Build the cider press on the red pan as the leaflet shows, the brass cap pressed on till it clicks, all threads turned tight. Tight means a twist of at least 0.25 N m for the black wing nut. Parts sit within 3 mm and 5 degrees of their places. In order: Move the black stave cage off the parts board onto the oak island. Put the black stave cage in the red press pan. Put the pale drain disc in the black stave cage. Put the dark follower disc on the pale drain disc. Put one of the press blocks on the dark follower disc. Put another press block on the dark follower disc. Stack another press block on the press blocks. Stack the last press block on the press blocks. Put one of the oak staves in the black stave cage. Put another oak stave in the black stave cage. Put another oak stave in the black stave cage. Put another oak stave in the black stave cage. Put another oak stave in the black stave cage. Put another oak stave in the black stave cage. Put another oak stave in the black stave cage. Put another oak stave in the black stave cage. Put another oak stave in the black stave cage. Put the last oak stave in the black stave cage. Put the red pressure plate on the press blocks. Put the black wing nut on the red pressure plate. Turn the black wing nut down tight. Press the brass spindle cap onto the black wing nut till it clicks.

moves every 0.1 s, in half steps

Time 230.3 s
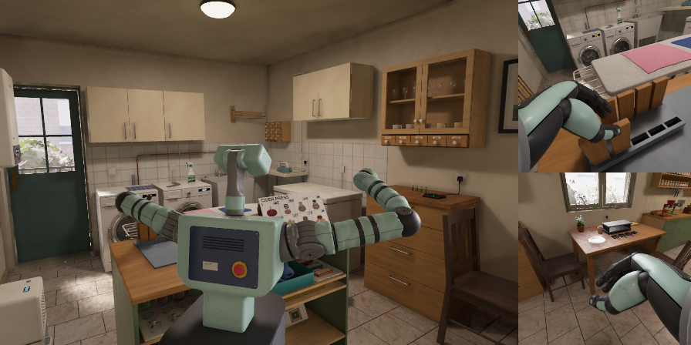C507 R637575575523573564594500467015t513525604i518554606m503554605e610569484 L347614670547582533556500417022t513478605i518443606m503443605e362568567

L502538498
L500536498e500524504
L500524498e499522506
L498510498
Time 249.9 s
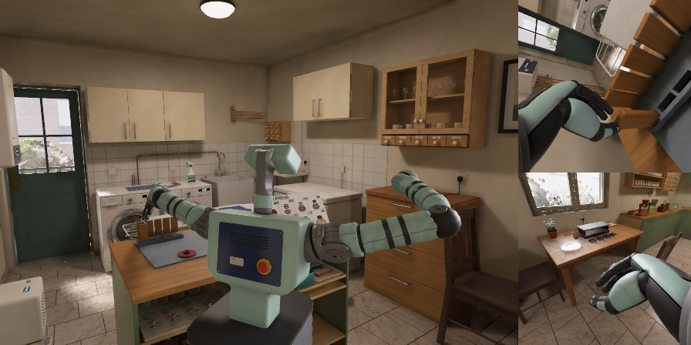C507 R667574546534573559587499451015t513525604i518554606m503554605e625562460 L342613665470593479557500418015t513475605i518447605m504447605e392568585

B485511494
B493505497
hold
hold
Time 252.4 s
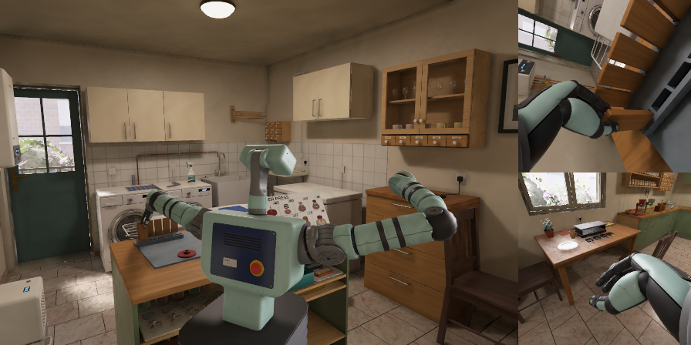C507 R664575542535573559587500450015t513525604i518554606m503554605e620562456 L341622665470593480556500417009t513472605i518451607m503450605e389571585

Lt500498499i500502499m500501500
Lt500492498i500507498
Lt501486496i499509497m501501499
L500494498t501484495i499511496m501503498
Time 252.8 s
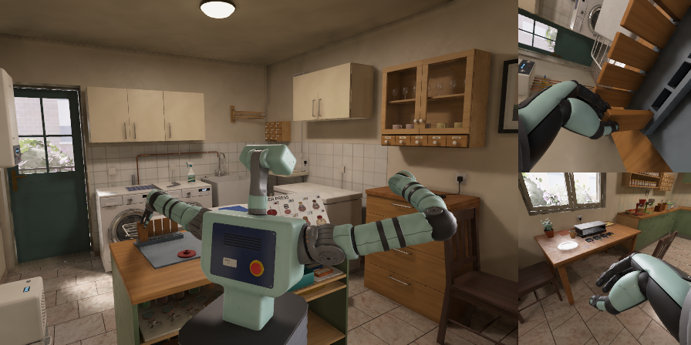C507 R664575542535573559587500450015t513525604i518554606m503554605e620562456 L341622665470593480556500417008t513472605i518452606m503451605e389571585

R496498498 L500476496
R492498499 L500454496
R494498497 L503444494
L505442489
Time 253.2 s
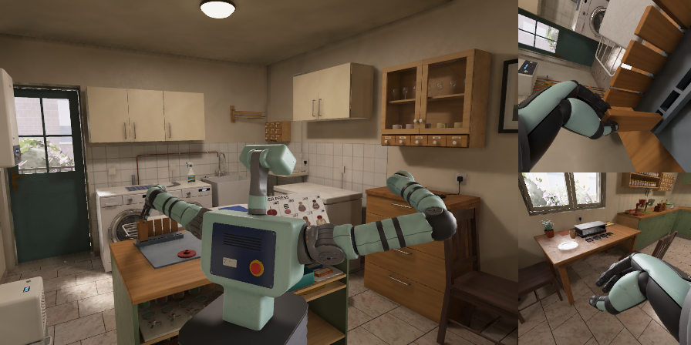C507 R663575543535573559587499450015t513525604i518554606m503554605e620562457 L341613665470593480556500417007t512471605i518452606m504451605e389568584

L518444470
L532448452
L548456456500508500500
L560464469500518498500
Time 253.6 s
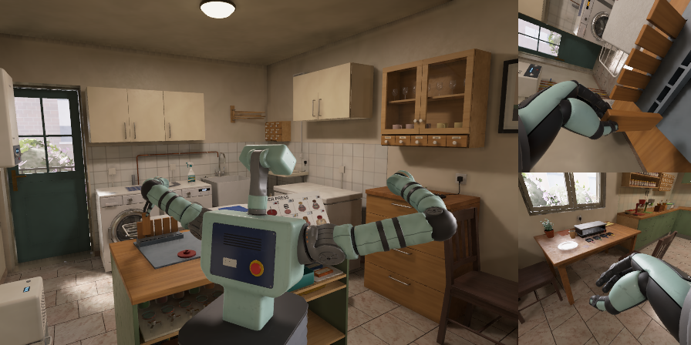C507 R663575542535573559586499450015t513525604i518554606m503554605e620562457 L349603657468593482552501415007t512471605i518452606m504450605e386556573

L568476490498526498500
L573486509498534498500t503486495
L574490517498536498500
L572490517500536498500
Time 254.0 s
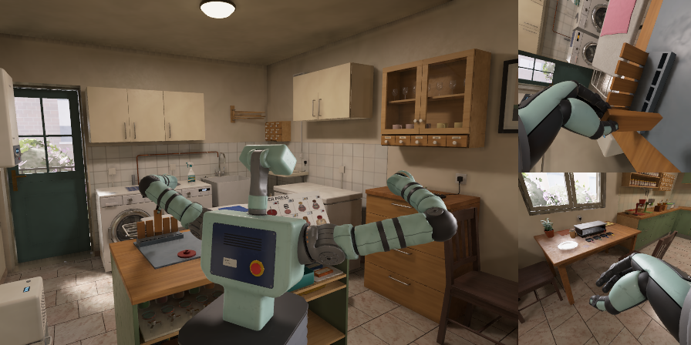C507 R663575543535573559587500450015t513525604i518554606m503554605e620562457 L365600660465593489529500404007t513471604i518452606m504450605e386551568

L573488515500536498500
L573488513500536498500
L573488515500538498500
L572488517500538500500
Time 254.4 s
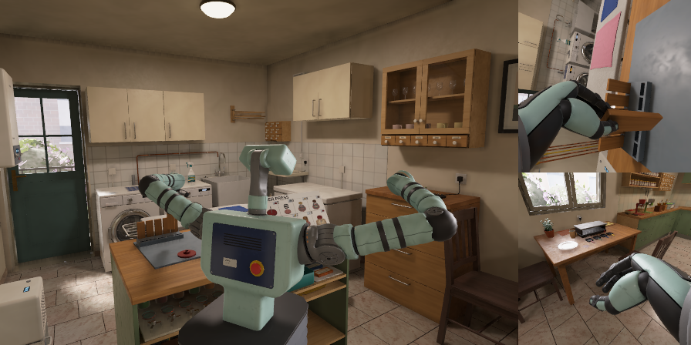C507 R663575542535573559587500450015t513525604i518554606m503554605e620562457 L381598664464593499501500400007t513471604i518452606m504450605e386551568

L572490517500536498500
L571490515500536498500
L571488515500536498500
L571488515500536498500
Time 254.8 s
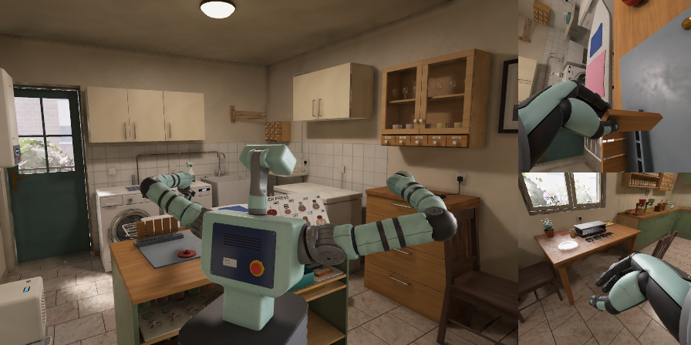C507 R663575542535573559587500450015t513525604i518554606m503554605e620562457 L398596668465593509474500403007t513471604i518452606m504450605e386553571

L571488515500536500500
L571488515500536500500
L571488515500536498500
L571488515500536498500t504486496m500504498
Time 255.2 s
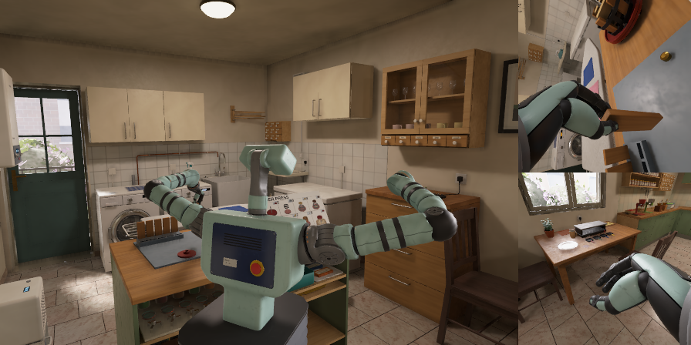C507 R663575542535573559587500450015t513525604i518554606m503554605e620562457 L414594672469593518448500414007t513471604i518452606m504450605e387557576

L570488517500536498500
L568490517500536500500
L571488515502536500500
L571488515502536498500e526520537
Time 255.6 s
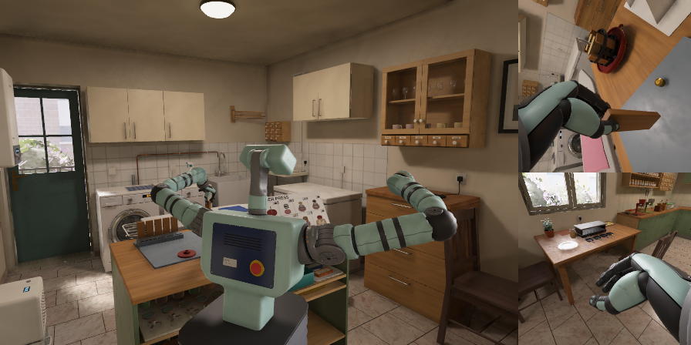C507 R663575543535573559587500450015t513525604i518554606m503554605e620562457 L430593677475593526427500432007t514471605i518452606m504451604e391563585

L569488515500536498500
L565488514500534500500
L553490513500528500500
L539492507500520500500
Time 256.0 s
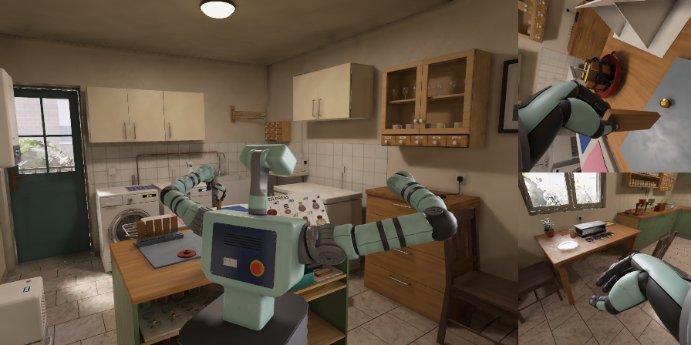C507 R663575543535573559587500450015t513525604i518554606m503554605e620562456 L443591680482594531413499451007t514471605i518452606m504451604e399567593

L520494502502510500500
hold
L499496496
L499496496500500498500
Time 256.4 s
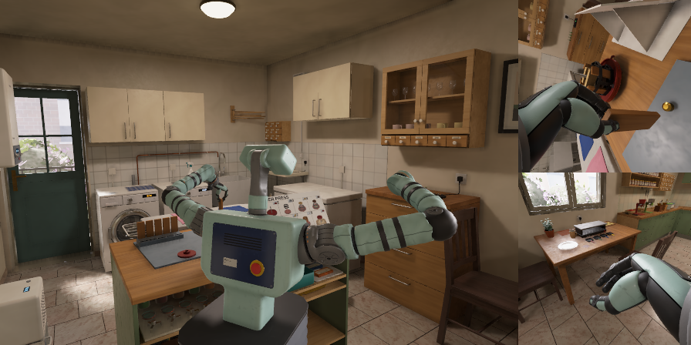C507 R663575542535573559587500450015t513525604i518554606m503554605e620562456 L445591681483593532411500454007t514471605i518452606m504451604e400568595

L500498498
hold
B503497501
B510492504
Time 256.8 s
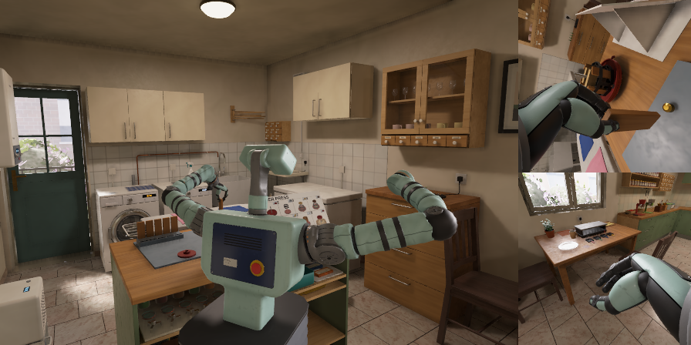C507 R663574543535573559587499450015t513525604i518554606m503554605e621562457 L445591681484593532412501453007t514471605i518452606m504451604e401568595

B517487506
B523482508
L508496501500500502500t501486495m500503499 B530478510
B536473512
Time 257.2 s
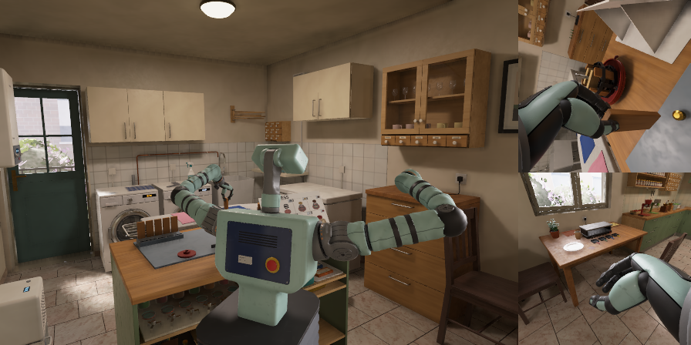C507 R676575554533573560588500453015t513525604i518554606m503554605e633563466 L454591686483593531413500451007t513471605i518452606m504451605e410568598

B541469514
B545466516
B549464517
B552461518
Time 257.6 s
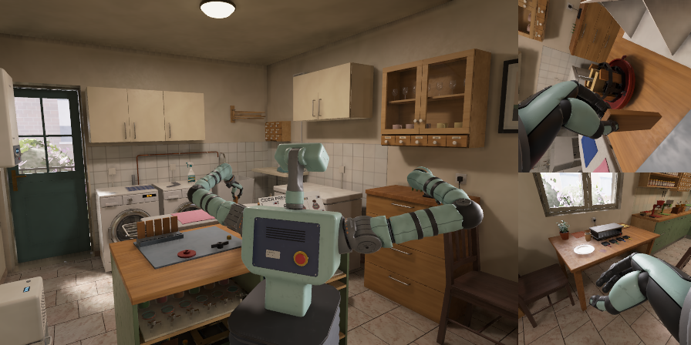C507 R696575574530573562590500457015t513525604i518554606m503554605e656562483 L467591695481593530415500447007t513471605i518452606m504451605e427568605

B553460519
B555459519
B555459518
B554460518
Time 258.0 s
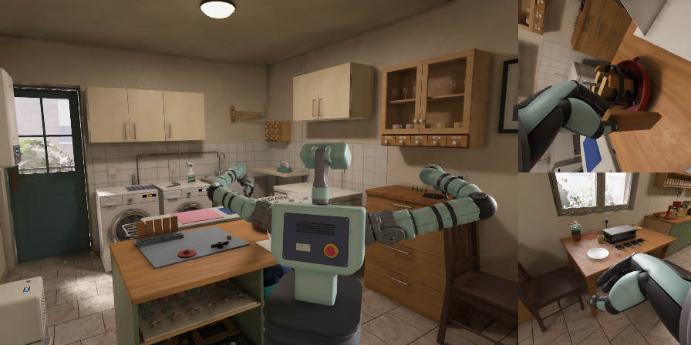C507 R719575599526573563593500462015t513525604i518554606m503554605e684562505 L483591706479593529419500442007t513471605i518452606m504451605e448568614

B551462518
B549463517
B546465516
B541469515
